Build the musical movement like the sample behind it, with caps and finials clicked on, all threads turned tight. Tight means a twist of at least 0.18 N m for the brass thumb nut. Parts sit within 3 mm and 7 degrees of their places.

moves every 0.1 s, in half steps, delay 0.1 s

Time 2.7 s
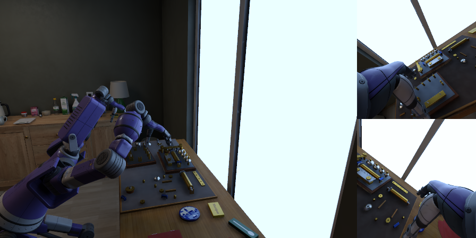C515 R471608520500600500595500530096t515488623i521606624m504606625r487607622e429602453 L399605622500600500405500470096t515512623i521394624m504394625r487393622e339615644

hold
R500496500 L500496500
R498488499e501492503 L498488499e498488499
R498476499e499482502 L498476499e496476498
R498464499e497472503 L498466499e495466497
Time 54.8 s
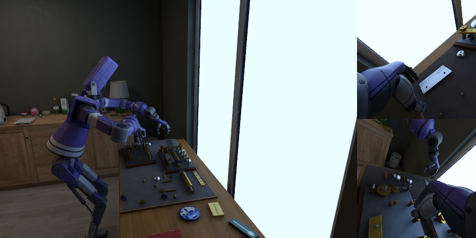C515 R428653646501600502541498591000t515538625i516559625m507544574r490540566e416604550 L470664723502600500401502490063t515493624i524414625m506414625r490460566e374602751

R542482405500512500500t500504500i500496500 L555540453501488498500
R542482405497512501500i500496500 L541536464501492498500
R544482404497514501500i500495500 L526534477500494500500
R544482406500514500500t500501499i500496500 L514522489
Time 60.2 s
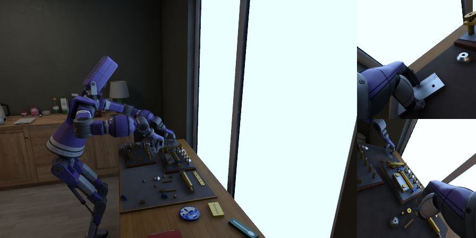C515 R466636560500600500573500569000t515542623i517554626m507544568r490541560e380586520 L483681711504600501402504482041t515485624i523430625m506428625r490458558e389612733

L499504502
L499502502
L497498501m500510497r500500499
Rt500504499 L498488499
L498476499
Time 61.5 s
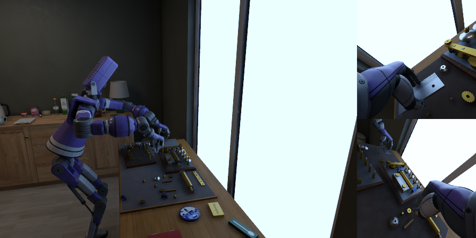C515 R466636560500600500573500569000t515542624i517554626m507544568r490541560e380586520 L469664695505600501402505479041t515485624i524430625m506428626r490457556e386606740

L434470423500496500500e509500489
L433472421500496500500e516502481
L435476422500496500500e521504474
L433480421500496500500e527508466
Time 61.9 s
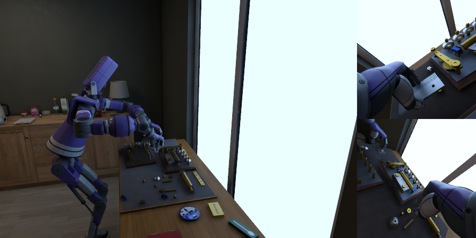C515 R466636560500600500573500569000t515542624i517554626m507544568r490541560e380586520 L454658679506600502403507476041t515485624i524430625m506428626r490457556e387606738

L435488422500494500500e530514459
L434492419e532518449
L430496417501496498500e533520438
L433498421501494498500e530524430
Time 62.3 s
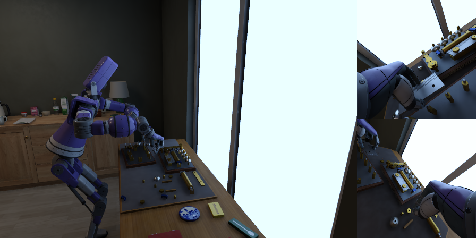C515 R466636560500600500573500569000t515542624i517554626m507544568r490541560e380586520 L440655662507600502404508472041t515485624i524430625m506428626r490457556e393609729

L431500420e528528420
L433504421500496500500e531514418
Rt501503499 L435508422500496500500e534494412
L440512428501496498500e534476412
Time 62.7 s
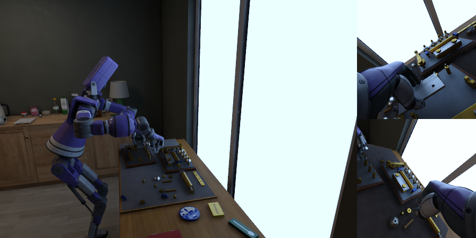C515 R466636560500600500573500569000t515542624i517554626m507544568r490541560e380586520 L425656644509600502405509469041t515485624i524430625m506428626r490457556e400614713

L449520443e525474421
Rt500503499 L462524458502498501500e518482438
L479520475e507494461
L489514486499498502500e500504480
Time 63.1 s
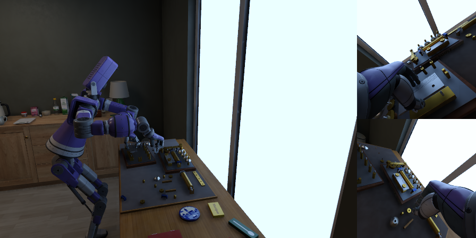C515 R466636560500600500573500569000t515542624i517554626m507544568r490541560e380586520 L415660633510599504406511467041t515485624i524430625m506428626r490457556e405609696

L494506495
L498502499
hold
hold
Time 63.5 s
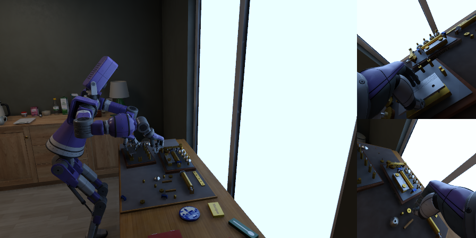C515 R466636560500600500573500569000t515542624i517554626m507544568r490541560e380586520 L414662632509600503406510466041t515485624i524430625m506428626r490457556e405610694

hold
Lt503485498m500511496
hold
hold
L498502499
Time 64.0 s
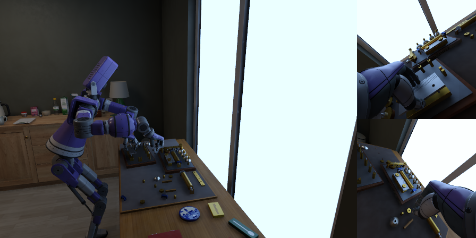C515 R466636560500600500573500569000t515542624i517554626m507544568r490541560e380586520 L414662632509600503406510466041t516485624i524430625m507428626r490457556e405610694

L499504497499502502500e495512502
L499508497e494518504
L500510500e492518503
L500508500e493514501
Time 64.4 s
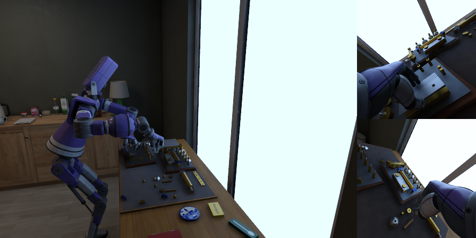C515 R466636560500600500573500569000t515542624i517554626m507544568r490541560e380586520 L414664632508600503406509467041t516485624i524430625m507428626r490457556e405612694

L500506500t500484498e496510500
hold
hold
Lt500487498m499513495
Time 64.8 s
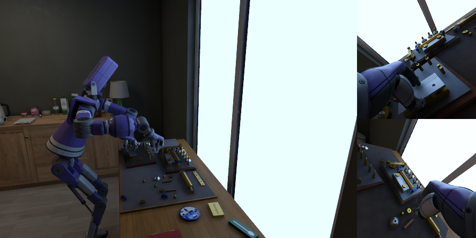C515 R466636560500600500573500569000t515542624i517554626m507544568r490541560e380586520 L414665632508600503406509467037t516483625i523436624m507427626r490457556e404615695

hold
hold
L500502500
L500508500
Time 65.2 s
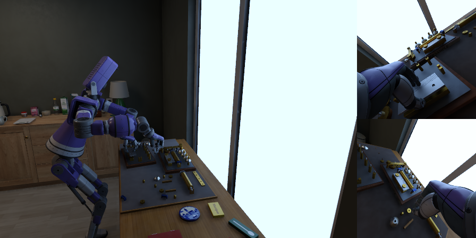C515 R466636560500600500573500569000t515542624i517554626m507544568r490541560e380586520 L414665631508600503406509467037t516483625i523436624m506427626r490457556e404615695

L500512500
L500516500
L500514500
L500508500
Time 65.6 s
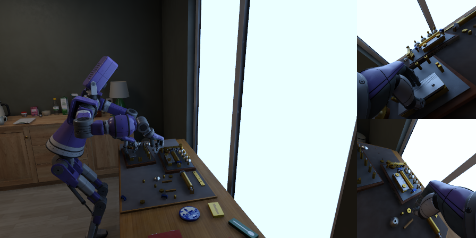C515 R466636560500600500573500569000t515542624i517554626m507544568r490541560e380586520 L414668631508600503406509467037t516483625i523436624m506427626r490457556e403616695

L500504500
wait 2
Lt500490499m500510497
Lt500497500m500503499
Lt500501500m500499500
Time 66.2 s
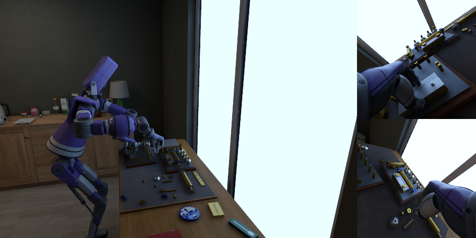C515 R466636560500600500573500569000t515542624i517554626m507544568r490541560e380586520 L414669631509600503406509467037t516484625i523436624m506427626r490457556e403617695

Lt500501500i500498500m500498500
Lt500502500i500497500m500497500
Lt500502500i500496500m500497500
Lt500505500i500491501m500494500r500501501
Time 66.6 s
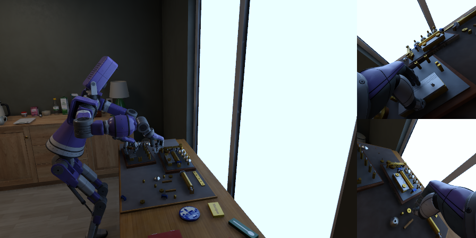C515 R466636560500600500573500569000t515542624i517554626m507544568r490541560e380586520 L414669631509600503406509467041t515486625i523434624m506424626r490457556e403617695

Lt500508500i500481501m500491500r500501505
Lt500505500i500481501r500502506
Lt500501499m500496499r500502506
Li500497500r500501505
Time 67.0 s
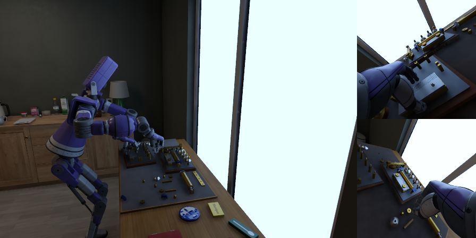C515 R466636560500600500573500569000t515542624i517554626m507544568r490541560e380586520 L414669631508600503406509467062t515492625i523415625m506416626r490459561e403617695

Lt500499500i500502500
Lr500500502
Lr500500501
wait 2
L500496500
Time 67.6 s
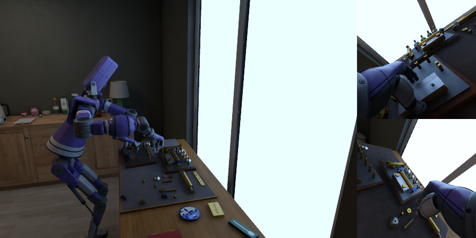C515 R466636560500600500573500569000t515542624i517554626m507544568r490541560e380586520 L414669631508600503406509467060t515491625i523416625m506416625r490460566e403617695

L500486500
L500476500
L500468500e511472496
L500464500e516458494
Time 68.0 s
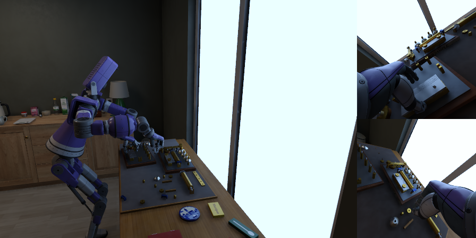C515 R466636560500600500573500569000t515542624i517554626m507544568r490541560e380586520 L414665631508600503406509467060t515491625i523416625m506416625r490460566e403616695

L500468500e516460494
L500478500e511472496
L500488500
hold
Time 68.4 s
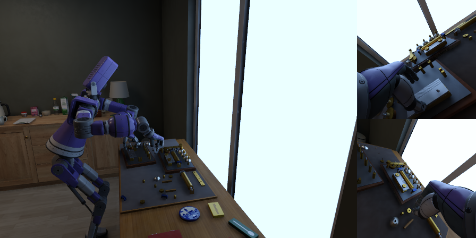C515 R466636560500600500573500569000t515542624i517554626m507544568r490541560e380586520 L414659631509600503406509467060t515491625i523416625m506415625r490460566e406608694

L500500500
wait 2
B500498500
B500493500
B500488500
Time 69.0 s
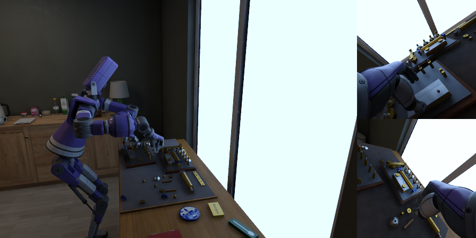C515 R466636560500600500573500569000t515542624i517554626m507544568r490541560e380586519 L414659631508600503406509467060t515491625i523416625m506415625r490460566e406608693

B500483501
B500479501
B500475501
B499471501
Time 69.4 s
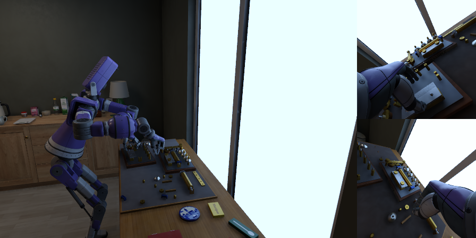C515 R467636553500600500573500569000t515542624i517554626m507544568r490541560e381586513 L415659625508600503406509467060t515491625i523416625m506415625r490460566e408608687

B499468501
B500467501
B500465501
B500463502
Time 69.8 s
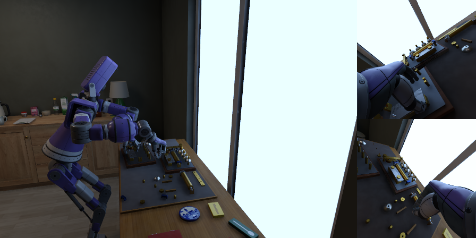C515 R470636540500600500572500569000t515542624i517554626m507544568r490541560e385586500 L418659612508600503406509467060t515491625i523416625m506415625r490460566e411608674

L501500498 B499463502
B499463501
B500465501
B500467501
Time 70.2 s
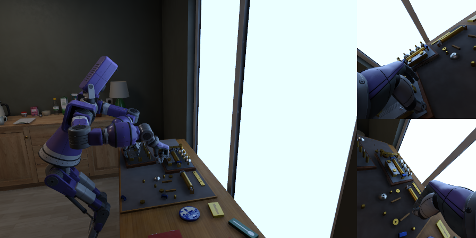C515 R475636525500600500572500569000t515542624i517554626m507544568r490541560e389586484 L422659596508600503406509466060t515491625i523416625m506415625r490460566e414608658

B500469501
B500471501
B500475501
B499479501
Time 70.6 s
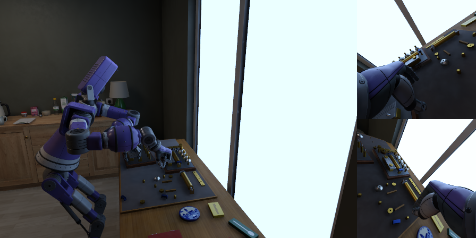C515 R478636512500600500572500570000t515542624i517554626m507544568r490541560e392586471 L425659583508600503406509466060t515491625i523416625m506415625r490460566e417608645

B499483501
B500487501
B500492500
hold
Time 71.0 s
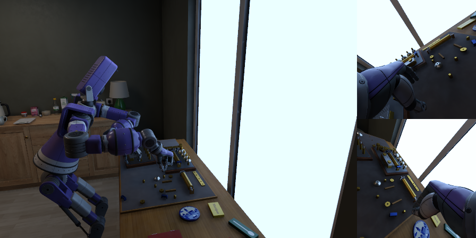C515 R480636505500600500572500570000t515542624i517554626m507544568r490541560e395586463 L427659576508600503407509465060t515491625i523416625m506415625r490460566e419608638

hold
hold
hold
hold
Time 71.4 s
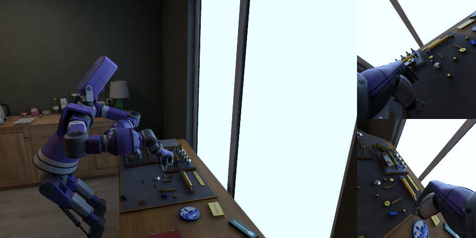C515 R480636504500600500572500570000t515542624i517554626m507544568r490541560e395586463 L427659575508600503407509466060t515491625i523416625m506415625r490460566e419608637

hold
hold
Ri501498499
Rt500497501i500506502m499499504
Rt500480503i500518503m499500521r500500501
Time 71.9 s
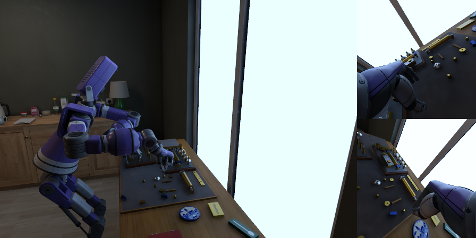C515 R480636504500600500572500570000t515542624i517554626m507544568r490541560e395586463 L427659575508600503407509466060t515491625i523416625m506415625r490460566e419608637

Rt499465503i503537502m498525549r500499503
Rt501457500i506545496m500551551r500499505
Rt501461496m501560533r500499505
Ri505519496
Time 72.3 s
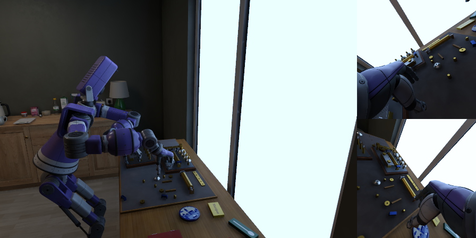C515 R480636504500600500572500570065t515505627i521594628m505575622r490540564e395586463 L427659575508600503407509466060t515491625i523416625m506415625r490460566e419608637

Rt500488497i502508497m501520500
hold
R502500501i500502499 L501500503
R506504507499502502500t500501500i500500501 L504498511500502500500e502488514
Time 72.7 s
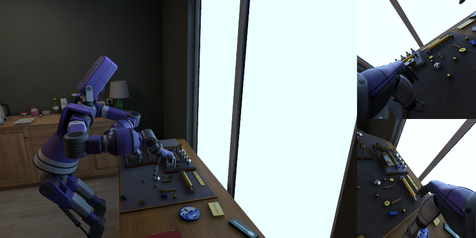C515 R480636504500600500572500570096t515487623i524606624m506606625r490540566e395586463 L427659575508600503407509466060t515491625i523416625m506415625r490460566e419608637

R512510517496506505500t500503501i500492502m500497500 L506496525500506500500t500501500i500499500m500499500e504476530
R522520532492510507500t500508502i500486502m500491500 L511492547500510500500e499468559
R534528546491514511500t500513501m500488500 L517490567499516502500e489464590
R543534560489520515500t500514501m500488500 L523488588499520502500e474458618
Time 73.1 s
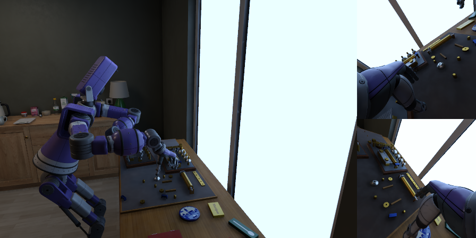C515 R484639509496600496575506566090t515492624i523595627m506600625r490540566e399588465 L429658582509600502405509471061t515491625i523415625m506415625r490460566e419603644

R550540567485524517500t500511500i500494499m500488500 L525484599499522502500e458452630
R553542571485524517500t500510499i500491499m500488500 L521482602501524503500e440450631
R553544571486524520500t500510500i500490500m500489500 L519484601501524503500e422454627
R554544573488524521500t500504500i500496500m500495500 L518484603499524502500e404456623
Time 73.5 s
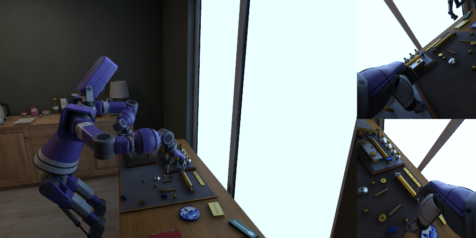C515 R494648523480597489583523550063t515508624i523586625m506585625r490540566e417593476 L434654604507600501401507488062t515492625i523415625m506415625r490460566e410593671

R554546573488524521500t500504500i500496500m500497500 L517484607499524502500e389460612
R554546569489522519500t500503500i500498500r500500499 L513482605499524502500e382466593
R553546566491522520500t500501500r501500500 L510480608499526502500e374468578
R542540557492520516500t500502500i500498500m500498500 L507484604501524503500
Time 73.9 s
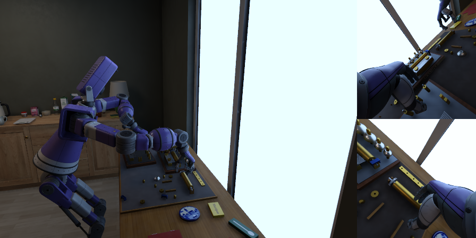C515 R505658539462592486586540532053t515513624i523581626m506581625r490540566e436598499 L437651627506600499400506507062t515492625i523415625m506415625r490460566e387584695

R535532547494516513500t500501500i500499500m500499500 L506482606501526503500
R524524529496510509500 L501484604501526503500
R516516518499506506500m500501500r499500500 L499482607501526503500
R506508507 L498484605501526503500
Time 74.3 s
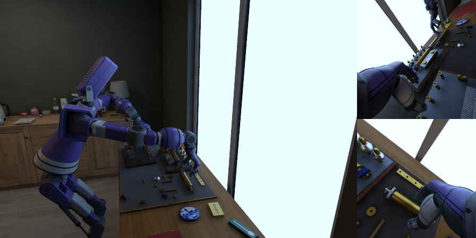C515 R511664547452587488584550521051t515514624i523580626m506580625r491540566e444599525 L438647650504600499403504526062t515492625i523415625m506415625r490460566e361581706

L496482604502528501500
Rt500499500 L492482604502528501500
L487482604501528503500
L484484603501526503500
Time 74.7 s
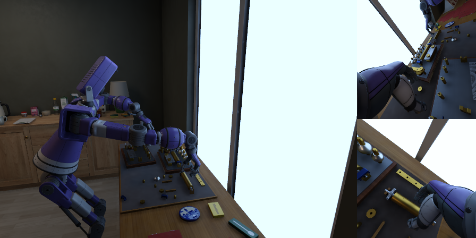C515 R512665548451586488584550521052t515514624i523580626m506581625r490540566e444600530 L437643674502600499410503544062t515492625i523415625m506415625r490460566e346582708

L483482600502528501500
L478482600502528501500e493496501
L474484598501528503500e504494502
L477484588504524502500e511492501
